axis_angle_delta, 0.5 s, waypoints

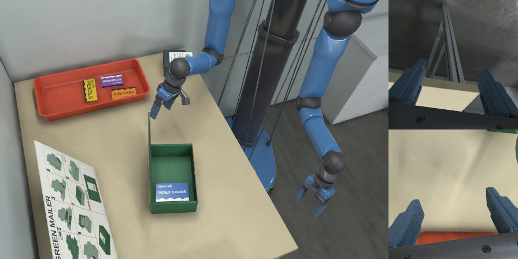R 421 -273 909, 26 -20 -94, 95 -13 29, 89. L 471 397 826, 34 0 -94, 47 87 17, 75. Base. Camera 1195 187 1996, -56 -22 -80, -47 88 8

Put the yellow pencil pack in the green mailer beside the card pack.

right position: 0.7 -20.0 -0.7; rotation: 0.09 0.15 -0.98 22.8; gripper: 9.3
left position: 0.1 0.0 0.0; rotation: 0.45 0.88 0.17 0.1
base: 0.0 0.0 0.0
